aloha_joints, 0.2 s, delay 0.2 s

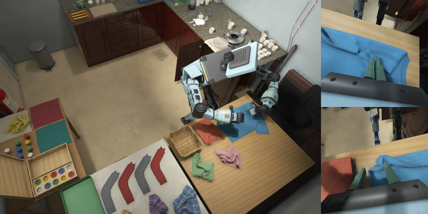R joints 129 27 -95 87 124 -107 60, 451 -134 846, -59 -4 -80, -6 100 0, 50. L joints 131 28 -107 84 127 -95 58, 467 145 793, -58 -5 -81, -9 100 0, 4. Torso joints 277. Base. Camera 1033 -1070 2361, -50 27 -83, 44 90 3
[2.280, 0.488, -1.875, 1.473, 2.217, -1.657, 1.005, 0.04, 2.244, 0.469, -1.657, 1.517, 2.170, -1.863, 1.048, 0.46, 0.277, 0.000, 0.000, 0.000]

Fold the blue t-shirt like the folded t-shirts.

[2.280, 0.488, -1.875, 1.473, 2.217, -1.657, 1.005, 0.00, 2.254, 0.476, -1.648, 1.520, 2.165, -1.865, 1.045, 0.46, 0.277, 0.000, 0.000, 0.000]
